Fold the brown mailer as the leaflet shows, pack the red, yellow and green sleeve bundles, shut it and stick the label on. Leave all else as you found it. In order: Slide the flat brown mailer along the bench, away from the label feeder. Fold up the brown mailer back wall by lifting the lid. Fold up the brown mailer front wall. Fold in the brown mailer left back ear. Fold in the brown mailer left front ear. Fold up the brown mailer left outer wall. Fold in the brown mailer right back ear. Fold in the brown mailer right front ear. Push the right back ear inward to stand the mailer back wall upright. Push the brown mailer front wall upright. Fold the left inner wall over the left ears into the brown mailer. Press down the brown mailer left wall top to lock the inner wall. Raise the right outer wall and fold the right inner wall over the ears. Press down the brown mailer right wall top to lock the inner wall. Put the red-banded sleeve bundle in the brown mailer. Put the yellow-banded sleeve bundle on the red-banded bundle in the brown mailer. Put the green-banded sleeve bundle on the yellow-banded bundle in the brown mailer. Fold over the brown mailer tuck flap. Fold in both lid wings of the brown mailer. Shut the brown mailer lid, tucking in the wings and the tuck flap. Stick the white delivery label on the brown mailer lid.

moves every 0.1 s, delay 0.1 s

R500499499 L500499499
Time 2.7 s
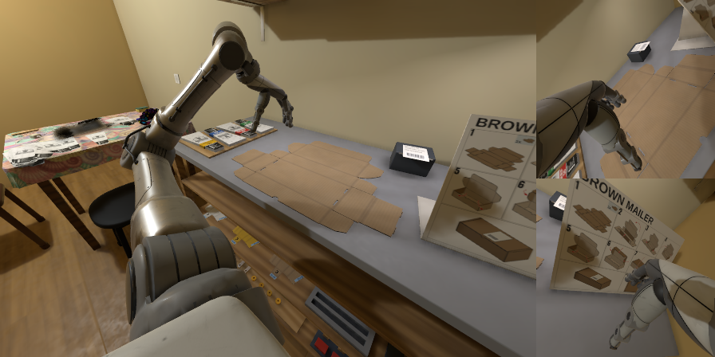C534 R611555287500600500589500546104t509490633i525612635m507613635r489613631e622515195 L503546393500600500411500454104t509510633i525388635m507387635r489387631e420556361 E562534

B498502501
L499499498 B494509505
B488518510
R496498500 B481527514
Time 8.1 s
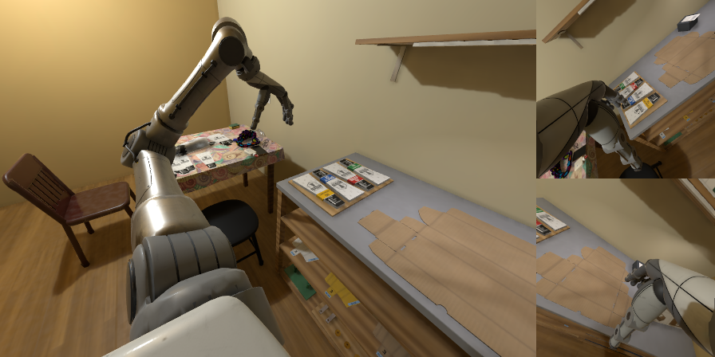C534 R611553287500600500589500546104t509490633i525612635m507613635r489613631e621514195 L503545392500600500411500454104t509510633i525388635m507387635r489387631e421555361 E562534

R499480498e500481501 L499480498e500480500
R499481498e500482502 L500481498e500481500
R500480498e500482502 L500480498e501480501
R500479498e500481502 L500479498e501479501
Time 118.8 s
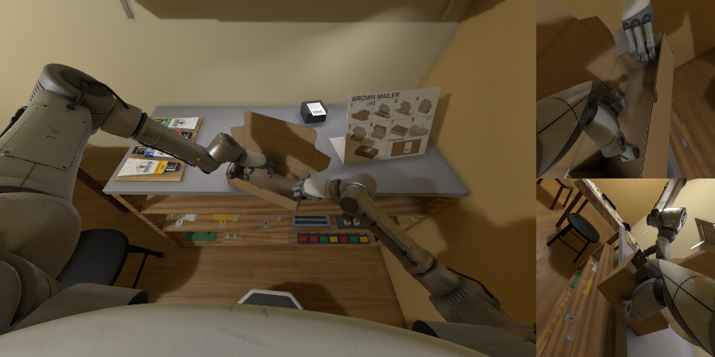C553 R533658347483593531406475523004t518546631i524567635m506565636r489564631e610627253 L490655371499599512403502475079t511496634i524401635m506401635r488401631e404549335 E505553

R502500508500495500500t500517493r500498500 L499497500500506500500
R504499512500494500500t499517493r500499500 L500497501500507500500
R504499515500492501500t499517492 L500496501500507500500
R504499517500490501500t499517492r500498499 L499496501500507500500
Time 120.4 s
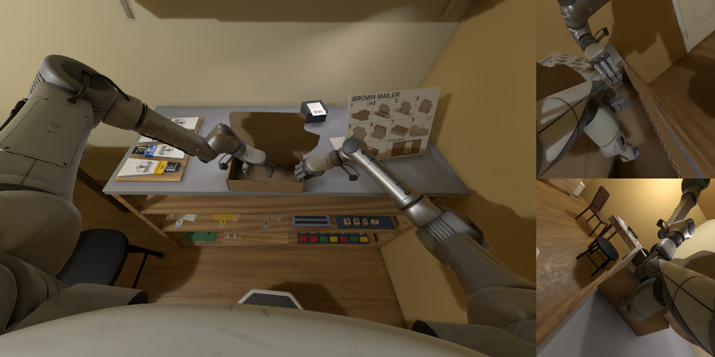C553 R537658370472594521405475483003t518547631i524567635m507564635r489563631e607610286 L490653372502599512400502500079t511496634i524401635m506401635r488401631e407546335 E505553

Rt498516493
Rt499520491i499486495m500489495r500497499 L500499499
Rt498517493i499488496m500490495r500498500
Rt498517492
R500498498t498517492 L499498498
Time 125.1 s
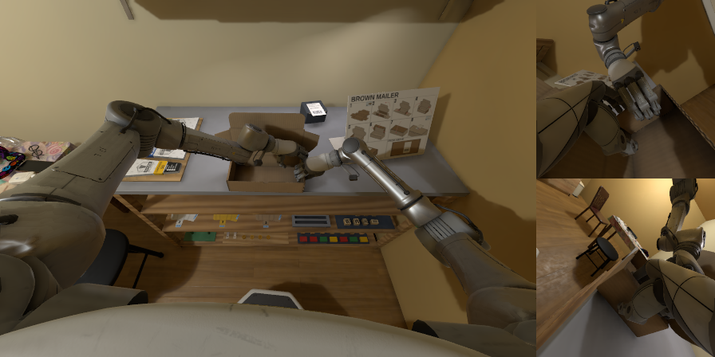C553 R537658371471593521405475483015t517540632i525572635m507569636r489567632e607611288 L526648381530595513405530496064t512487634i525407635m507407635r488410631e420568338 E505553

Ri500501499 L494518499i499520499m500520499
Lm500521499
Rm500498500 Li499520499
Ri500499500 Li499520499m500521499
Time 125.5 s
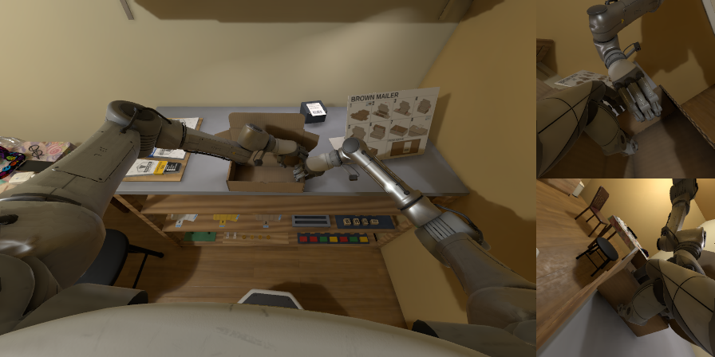C553 R537658371471593521405475483017t517540632i525574634m507572635r489568632e607611288 L526648381530595513405530496063t512487634i525408635m507408635r488410631e420568338 E505553

Ri500498500 Li499520498m500521498
Rm500498500 Li499521498m500521498
Ri500498500 Lm500522498
Ri500498500 Li499521498m500522497
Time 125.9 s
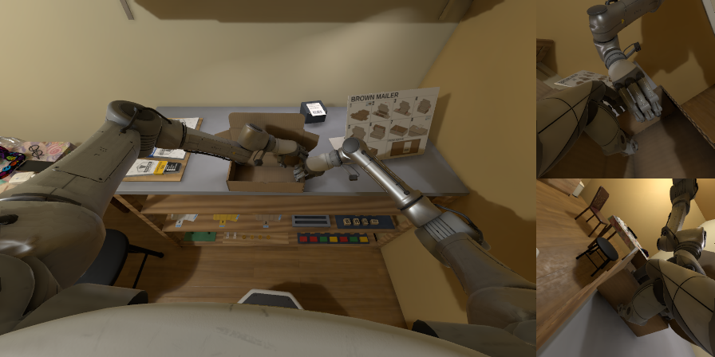C553 R537658371471593521405475483016t517540632i525573635m507570635r489568632e607611288 L526648381530595513405531496062t512487634i525409636m507409636r488410631e420568338 E505553

hold
Ri500498500 Li499521497m499523497
Li499522497
Rm500498500 Lm500523496
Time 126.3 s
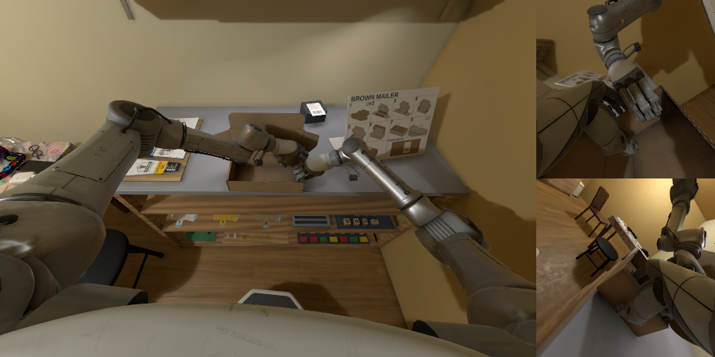C553 R537658371471593521405475483015t517540632i525572635m507569635r489568632e606611288 L527647381530595513405531496061t512487634i525410635m506409636r488410631e420568338 E505553

R498501502
Ri500498500 Lm500519497
Ri500498500 Li499517498
Lm500518498
Rm499498499 Li499516499
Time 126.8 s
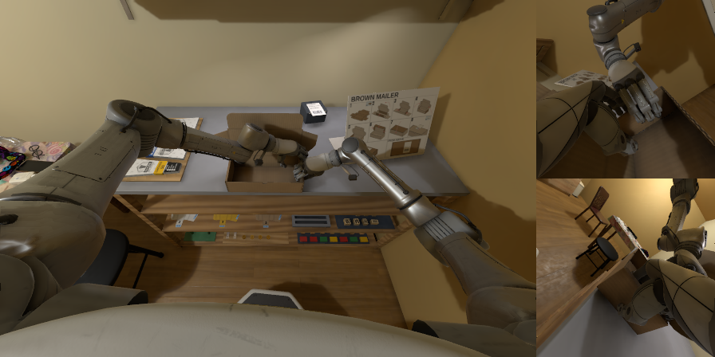C553 R537658371471593521405475483015t517540632i525572635m507569636r489569632e606611288 L526647381530595513405530496057t512487634i525414635m506413635r488410631e421568338 E505553

L492518499i499515499m500517499
Ri500498499 L492512498499499506500
L493505498
Rm500499499 L494498498499499505500i500515499m501517498
L493491497i500512499m501514498
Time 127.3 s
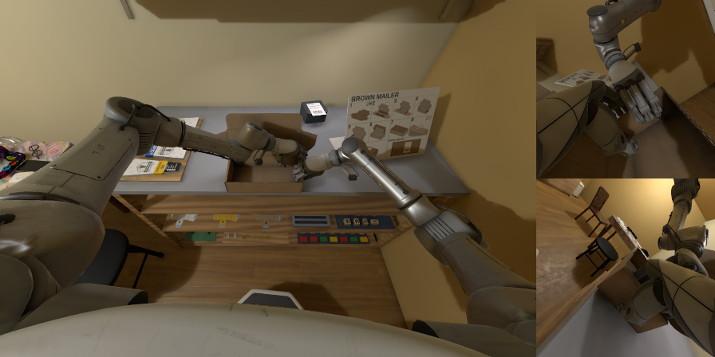C553 R536658371471593521405475483016t517540632i526573635m506570636r489569632e606611288 L526647381528595512404529496055t512487634i524416636m506415636r488410631e420566338 E505553

Rm501496498 L486486495499498504500i500508499m501511497
Ri500496499r500497499 L477484494498498505500i500502499m500504498
L466481493496498505500i501491500m500488501
Ri500498500 L455481492494497505500i501487501m500485502
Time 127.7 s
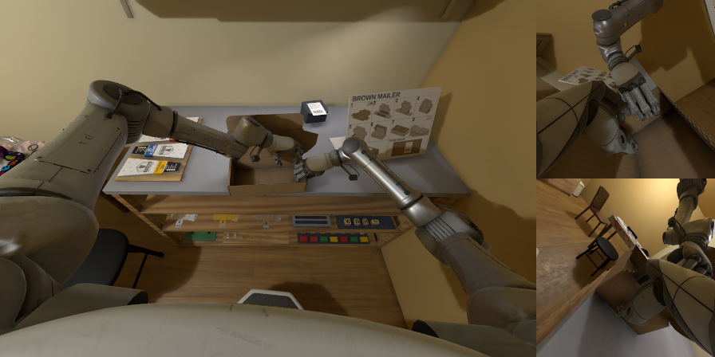C553 R537658370472594521405475483015t517539632i526571634m507569635r489568632e607610286 L519641378522597511403523492045t512487634i524425635m507426634r488410631e414552338 E505553

Ri499499500m500498500 L449483491493496505500i500488501m500488501
L447486492494496505500m500494500
Rt500502499 L446491494496498504500
L445498495497499502500i500499500
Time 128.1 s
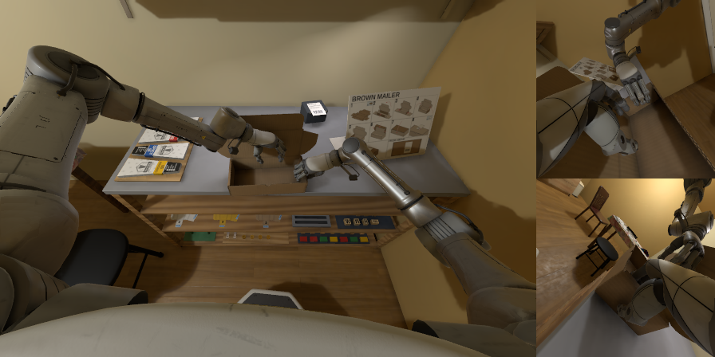C553 R537658370472594521405475483015t517538632i525570635m507568635r489568631e607611286 L500635376516599505402516486058t512487634i525412636m507412635r488410631e405541334 E505553

Ri500501500m499499500 L444503497
Rt500503499 L444505497
L444504498
L445505498
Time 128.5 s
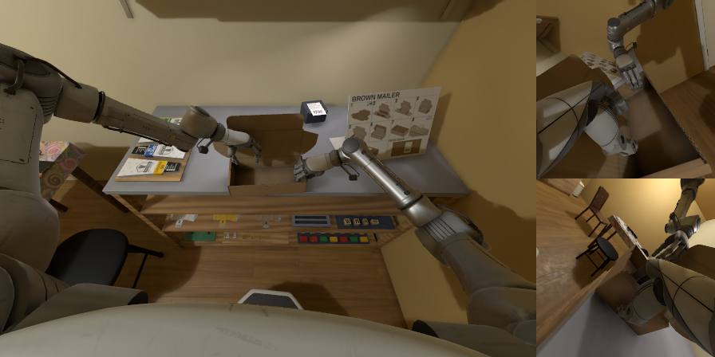C553 R537658370472594521405475483016t517538632i525571635m506569635r489568631e607611286 L476635375515599503402515484059t512487634i525411636m507412635r488410631e390538327 E505553

L450505498
Rt501504499m500499499 L457506497
L473512498
L489519499
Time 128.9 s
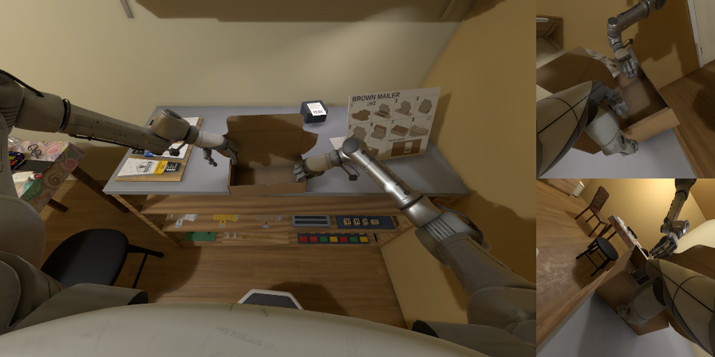C553 R537658370472594521405475483015t517539632i525572635m506569635r489568631e607611287 L453638374515599503402515484059t512487634i525411636m507412635r488410631e378540318 E505553

Rm501499500 L499518500
L501513499
L501509498
Rm500499500r500501500 L501507498
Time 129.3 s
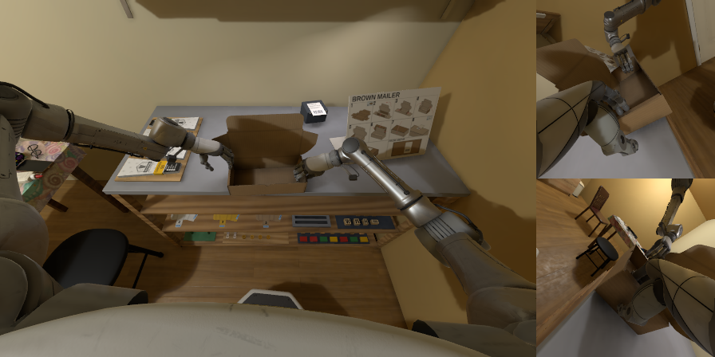C553 R537658370472594521405475483015t517540632i525572635m507569635r489568632e607611286 L451645374514599502402514485060t512487634i525411636m507412635r488410631e378544318 E505553

L501510498
L500513499m500499502
L500515498
Rt501503499r500499500 L500517498
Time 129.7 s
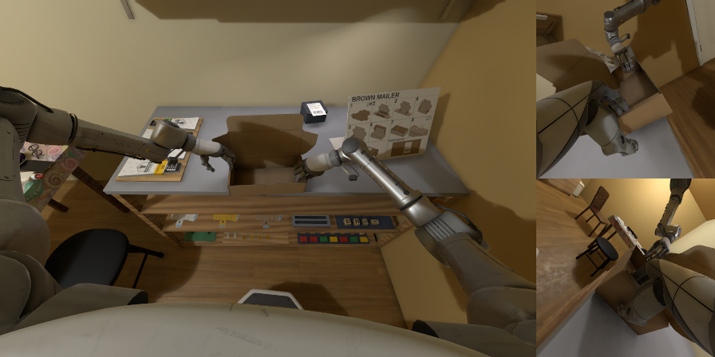C553 R537658371472593521405475483015t517540632i525572635m507570636r489569632e607611288 L452646375516599503403516485059t512487634i525411636m507412633r488410631e378547319 E505553

L499517498m499498504
Ri501500500 Lm499498505
Rt501504499
Li501501500m499498506
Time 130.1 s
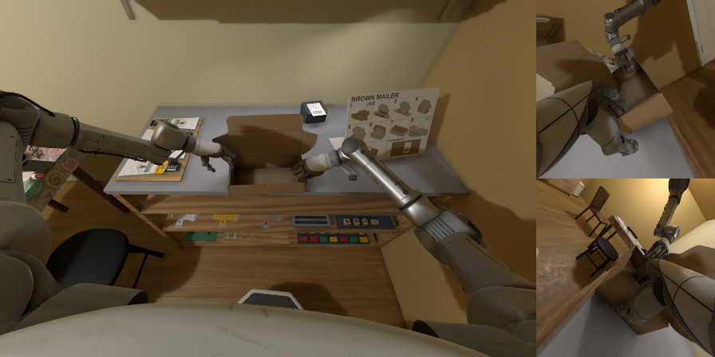C553 R537658371472593521405475483015t517540631i525572635m507570636r489568632e607611288 L452647376518598504403518485060t512487634i525411635m507412632r488410631e378549319 E505553

Rm499498499 Lm499498507
hold
Rt499493503i499500501m500498499r500498500 L499515498m499496507
Rt498491503i499497501m500499500r500494500 L500511493497498505500m499496507
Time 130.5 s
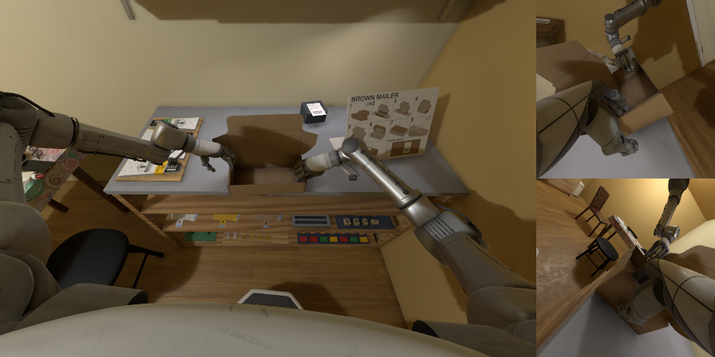C553 R537658371472593521405475483014t517541631i526572635m506569636r489568632e607611288 L452646376518598505403519485059t512487634i525411635m507413633r488410631e377549319 E505553

Ri499493501 L501506488497496505500i499500500m499495507
Ri500490500r500500499 L503502484498496504500
Ri500496500r500501499 L504497483498496504500
Rt501514496i499493497m500496498r500497499 L503483489m502498501
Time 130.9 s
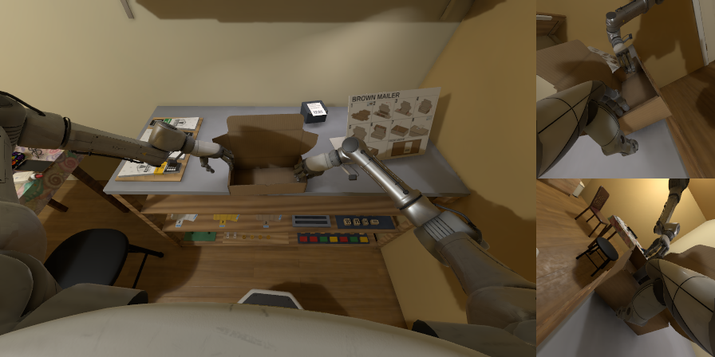C553 R537658371472594521405475483020t516532634i525567636m506569636r489565632e607611287 L452646372516599504403517481062t512487634i525411635m505408639r488410631e375547316 E505553

R501498498t503528490i498487494m500492497r500497499 L501471494499498502500m502500500
R497499500t504536483i497481491m500489495r500495498 L498474494499494501500t499503500i500496500m501498497r500497500
R493499503t502528487i497483492r500495498 L495484492499489502500t499507500i500493500m500496496r500493500
R486499507t502526488i497481492m500493497 L493490491499485502500t498510500i500490500m500494496r500490500
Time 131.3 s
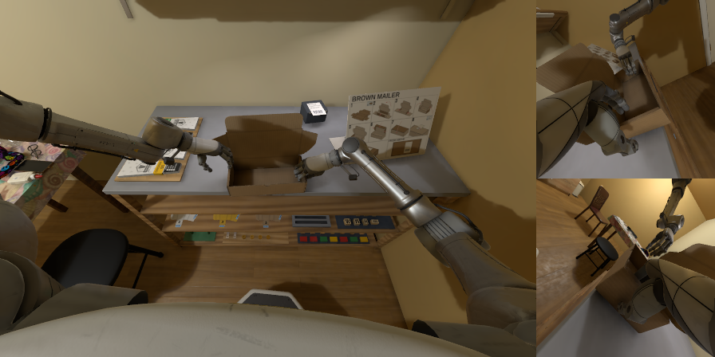C553 R536658371472594521405475483004t518543632i525563634m506563633r489563631e607611287 L452637368513599504404514474063t512488634i525410636m507406640r488410631e372538313 E505553

R481499511501501500500t502526488 L492492491499483501500t498511500i500489500m500492498r500489500
R475499514501502500500t502527487i498480491m500492497 L491494490499482501500t499509500i500491500m500492499r500491500
R472499516500503500500t501527487i497480491 L491494490499481502500
R469499517500503500500t501527487 L490495492499482502500
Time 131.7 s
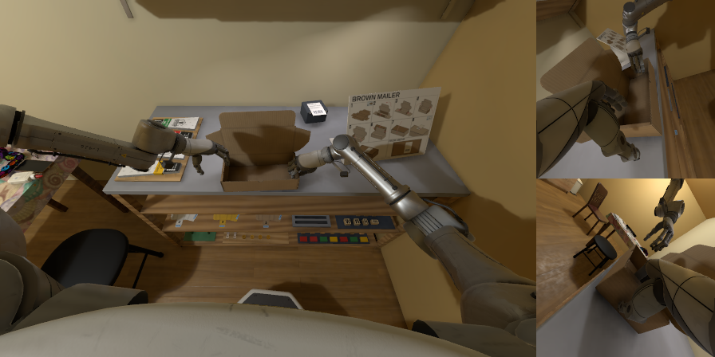C553 R529658376472594522404475484004t517543632i525563634m506563633r488563630e601610292 L448634365510599505413511451086t510500634i525397636m507398636r488397632e367535306 E505553

R468499519501502500500t501527487i497481492 L489496496498483502500
R468499518501502500500t501526488 L486498501499483502500
R470499517501503500500t501526488 L483499505499483501500
R474499514t500525488 L476501512499483501500
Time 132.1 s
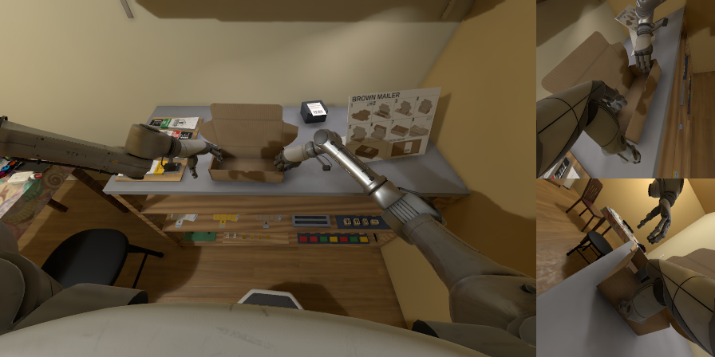C553 R515658384473594522404475487004t517543632i522563634m507562634r488561630e589609300 L443632364506600505429508430091t510502634i525395636m507395636r488395632e364534301 E505553

R479499512501502501500t500524489i499482492 L469503519499482501500
R486499508t499524489m499493497 L464505527498481501500e503500504
R492498504t499518493i500486495m499495498r500498499 L461507533498481502500e506499509
R496499501t500506498i500495498m500498499r500499500 L460507535499481502500e507502510
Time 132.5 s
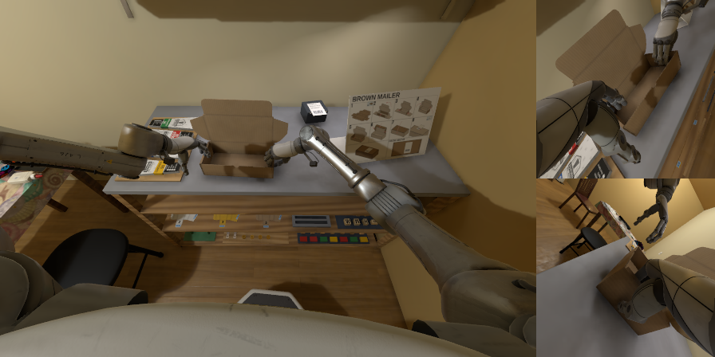C553 R506658390474594523404475490004t517543632i522563635m506562634r488561630e580607305 L430634372504600503451505413091t510502634i525395636m507395636r488395632e363534299 E505553

Rt500499500i500501500m501500500r500501500 L459507534499481501500
Rm501501500 L458507534499481501500
R502496499i499501500m500501500r500501500 L460506533499482502500
R502486499t500500499m500501500r500501500 L466505529499484502500
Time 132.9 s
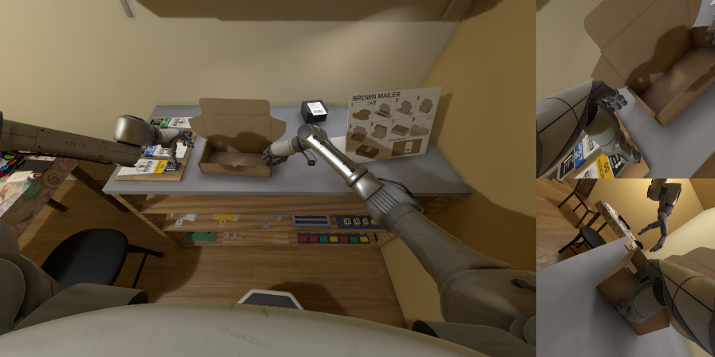C553 R504658391473593524404475490008t517541633i523565635m507563634r488563630e579607306 L412637387502600501477501403091t510502634i525395636m507395636r488395632e365534303 E505553

R502473499t500498500i500502500m500503500r500503500 L473503523500487502500
R503465498t499491501i501507500m500508500r500509500 L486502512501493501500
R503464498499501500500t497485501i502513500m500513500r500512500 L496500503501498501500
R504471499497503499500t497481501i502516499m500515500r500514500
